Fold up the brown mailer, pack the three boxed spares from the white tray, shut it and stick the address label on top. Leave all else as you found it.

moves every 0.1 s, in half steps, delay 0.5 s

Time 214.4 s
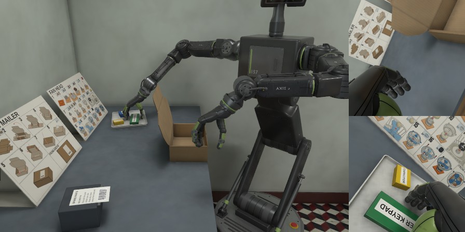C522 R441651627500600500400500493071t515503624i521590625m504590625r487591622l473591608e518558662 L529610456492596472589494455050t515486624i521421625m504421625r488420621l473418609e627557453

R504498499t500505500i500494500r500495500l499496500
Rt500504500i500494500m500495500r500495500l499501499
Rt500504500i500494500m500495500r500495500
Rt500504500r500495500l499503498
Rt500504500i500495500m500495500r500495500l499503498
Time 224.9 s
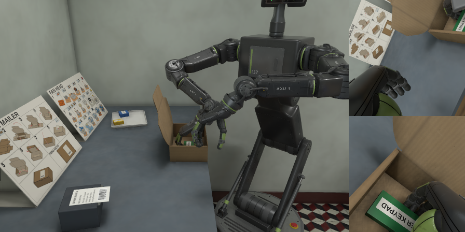C522 R514651528500600500400500507044t516515624i521574625m505574625r487574622l473588610e502573587 L529610456492596472589494455050t515486624i521421625m504421625r488420621l473418609e627557453

Rt500498500i500502500m500502500r500502500l500502499
Rt500497500i500504500m500505500r500505500l500504499
Rt500492500i500512500m500513500r500514500l500509496
Rt500489500i500514500m500514500r500515500l500509497
Rt499493500i500510500l500504498
Rl500498501
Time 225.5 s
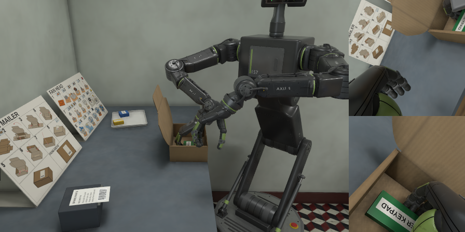C522 R513651528500600500400500507047t516513624i521575625m505574625r487574622l472589609e502573587 L529610456492596472589494455050t515486624i521421625m504421625r488420621l473418609e627557453

Rl500495502
Rt500501500
hold
hold
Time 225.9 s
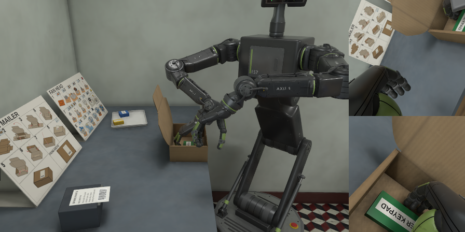C522 R513650528500600500400500507069t516504624i521588625m504588625r487588622l472598606e502573587 L529610456492596472589494455050t515486624i521421625m504421625r488420621l473418609e627557453

R504484501
R506458502
R508440500e492464498
R513436499
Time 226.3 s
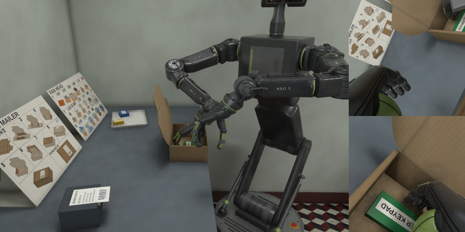C522 R513650528500600500400500507071t515503624i521590625m504590625r487591622l473590609e502573587 L529610456492596472589494455050t515486624i521421625m504421625r488420621l473418609e627557453

R515436500
R516438501
R513446518500502492500
R509462548501502475500
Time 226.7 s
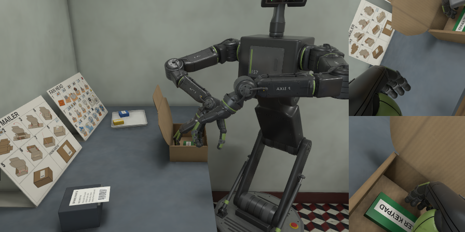C522 R514645528500600499400500507071t515504624i521590625m504590625r487591622l473590609e501568587 L529610456492596472589494455050t515486624i521421625m504421625r488420621l473418609e627557453

R504472568497502466500
R503474576496502462500
R503474576496500462500e498480616
R505474572496500462500e508480612
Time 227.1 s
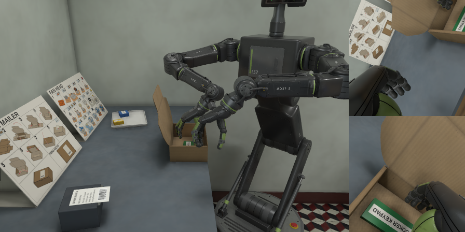C522 R517631528501600499400501507071t515504624i521590625m505590625r487591622l473590609e500563589 L529610456492596472589494455050t515486624i521421625m504421625r488420621l473418609e627557453

R505474570496502462500e516482611
R507476571496502463500
R506474573496502463500
R506476573498500462500
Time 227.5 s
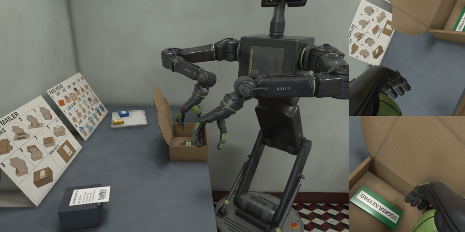C522 R519625543526597498404526508071t515504624i521590625m505590625r487591622l473590609e497559613 L529610456492596472589494455050t515486624i521421625m504421625r488420621l473418609e628557453

R503478571498500462500
R500480573496502462500
R490484578496500463500
R475490587497498466500
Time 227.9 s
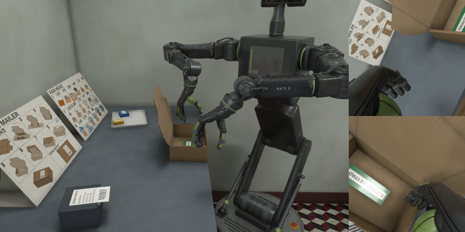C522 R521619559552585494415552507071t515504624i521590625m505590625r487591622l473590609e503555638 L529610456492596472589494455050t515486624i521421625m504421625r488420621l473418609e627557453

R456502583497498472500
R434516573499498481500
R420528561501496490500
R414532553501494498500
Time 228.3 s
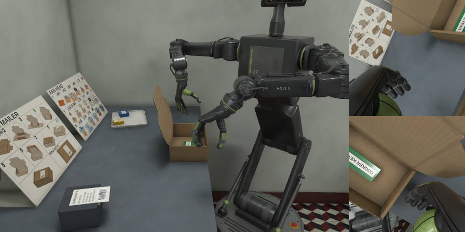C522 R521615575574567492434575506071t515504624i521590625m505590625r487591622l473590609e513554656 L529610456492596472589494455050t515486624i521421625m504421625r488420621l473418609e627557453

R412534548501494502500
R412532548501494504500
R414528548499492510500
R413524550499492518500
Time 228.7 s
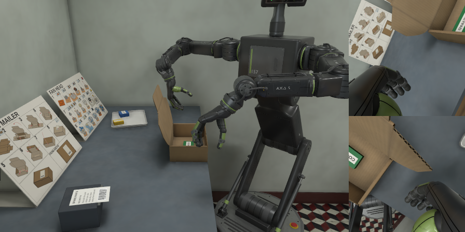C522 R510616593585551492449586505071t515504624i521590625m505590625r487591622l473590609e518554662 L529610457492596472589494455050t515486624i521421625m504421625r488420621l473418609e627557453

R414518553497490524500
R417510551496488530500
R424504549496486536500
R431500547495486538500
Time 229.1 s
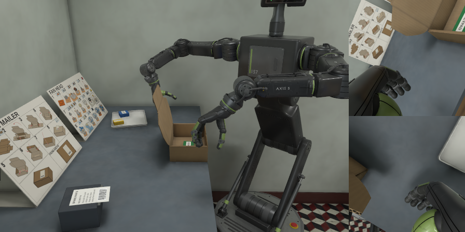C522 R490624604585552495448586502071t515504624i521590625m505590625r487591622l473590609e514555657 L529610456492596472589494455050t515486624i521421625m504421625r488420621l473418609e627557453

R434500544495486538500
R436500542493488538500
R438498543494488536500
R437498545496488536500
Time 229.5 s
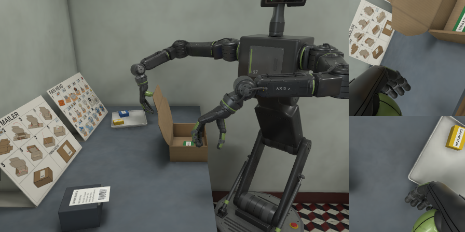C522 R470628615575566500434575495071t515504624i521590625m505590625r487591622l473590609e513556656 L529610456492596472589494455050t515486624i521421625m504421625r488420621l473418609e627557453

R439498545495488538500
R440500543493486538500
R438500543494486536500
R440502543494488536500
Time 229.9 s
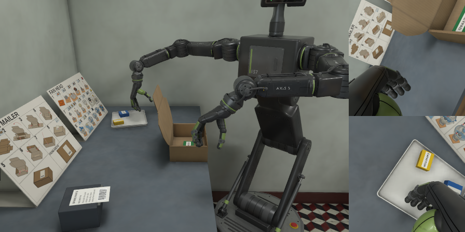C522 R454629625554584503417554485071t515504624i521590625m505590625r487591622l473590609e516555659 L529610456492596472589494455050t515486624i521421625m504421625r488420621l473418609e628557453

R440502543494488536500
R439502545494488536500
R453500534496490530500
R481498517
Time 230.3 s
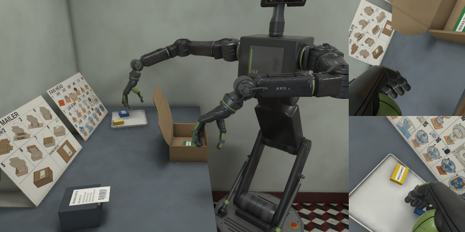C522 R439630635529596503408529474071t515504624i521590625m505590625r487591622l473590609e517555661 L529610456492596472589494455050t515486624i521421625m504421625r488420621l473418609e627557453

R499496502
hold
hold
hold
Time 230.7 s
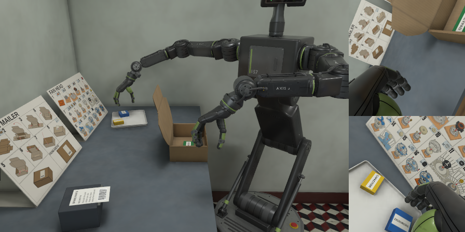C522 R424632645504600500407504465071t515504624i521590625m505590625r487591622l473590609e515557659 L529610456492596472589494455050t515486624i521421625m504421625r488420621l473418609e627557453

hold
R503496497
hold
R505496497
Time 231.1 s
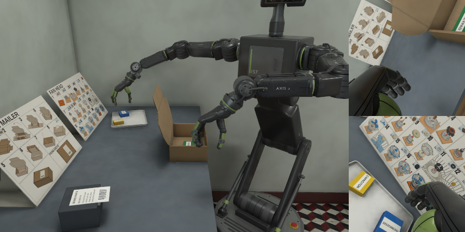C522 R422631646500600500407500463071t515504624i521590625m505590625r487591622l473590609e515557659 L529610456492596472589494455050t515486624i521421625m504421625r488420621l473418609e628557453

hold
hold
R504528501i500501500
R504558501
R504562499
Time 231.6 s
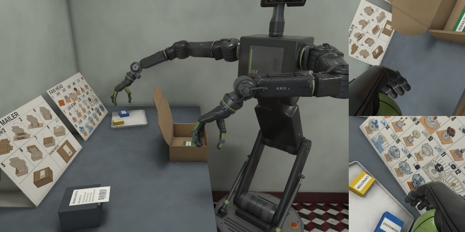C522 R422631646500600500407500463071t515504624i521590625m505590625r487591622l473590609e515557659 L529610456492596472589494455050t515486624i521421625m504421625r488420621l473418609e628557453

R504550501t500499500
R504542501
R504538499
R504522499
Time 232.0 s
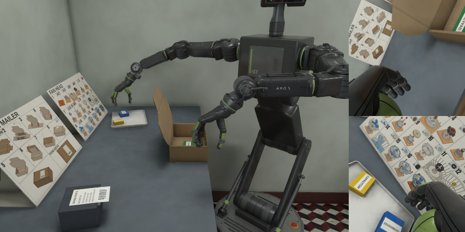C522 R423638646500600500407500463071t515504624i521590625m505590625r487591622l473590609e514560656 L529610456492596472589494455050t515486624i521421625m504421625r488420621l473418609e628557453

hold
hold
R502496499500498500500
hold
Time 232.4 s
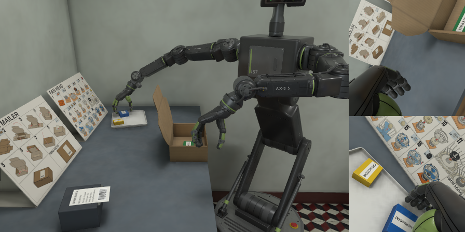C522 R423648646500600500407500463072t515503624i521590625m505590625r487591622l473590609e511566652 L529610456492596472589494455050t515486624i521421625m504421625r488420621l473418609e628557453

hold
Rt500505500i500494500m499495500r500496500l499496500
Rl499496500
Rt500505500i500494500m500495500r500495500l499497500
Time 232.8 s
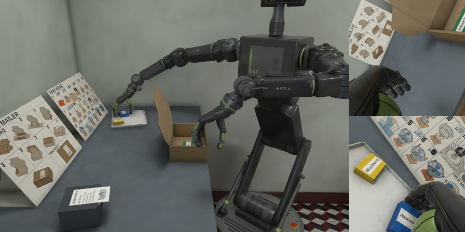C522 R423650646500600500407500463072t515503624i521590625m505590625r487591622l473590609e511567651 L529610456492596472589494455050t515486624i521421625m504421625r488420621l473418609e628557453

Rt500505500i500494500m500495500r500495500l499502499
Rt500504500i500495500m500495500r500495500l499503498
Rt500504500i500495500m500495500r500495500l499504498
Rt500504500i500495500m500495500r500495500l499508498
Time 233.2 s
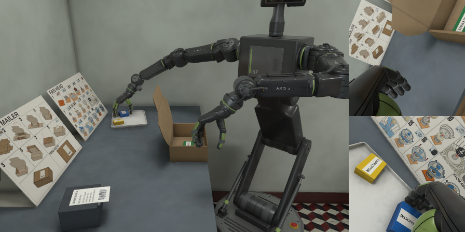C522 R423650646500600500407500463067t515505624i521587625m504588625r487589622l473586610e511567651 L529610456492596472589494455050t515486624i521421625m504421625r488420621l473418609e628557453

Rt500504500i500495500m500495500r500495500
Rt500499500i500501500m500495500r500495500
Rt500508500i500497500m500499500r500495500
Rt501517498i500493499m500498499r500498499
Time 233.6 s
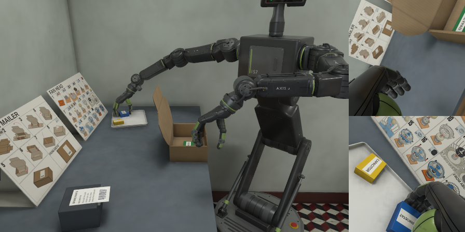C522 R423650646500600500407500463055t515511624i521580625m504582625r487583622l473582611e511567651 L529610456492596472589494455050t515486624i521421625m504421625r488420621l473418609e628557453

Rt501525496i500489498m500497498r500497499l500499500
Rm500495498
Rt500523496i500487498m500493499r501497500
Rl500498500
